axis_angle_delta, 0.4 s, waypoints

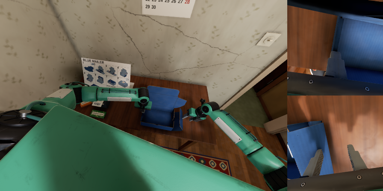R 538 -142 71, -1 33 -94, 20 -92 -32, 52. L 463 174 89, 1 0 -100, 19 -98 0, 0. Base. Head 22 55. Camera 109 33 831, 54 21 -82, 37 -93 1

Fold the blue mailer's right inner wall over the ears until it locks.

right position: -0.8 4.2 0.4; rotation: 0.97 -0.20 0.11 16.1; gripper: 5.2
left position: 0.0 0.2 -1.4; rotation: 0.85 -0.50 -0.14 0.2
base: 0.0 0.0 0.0
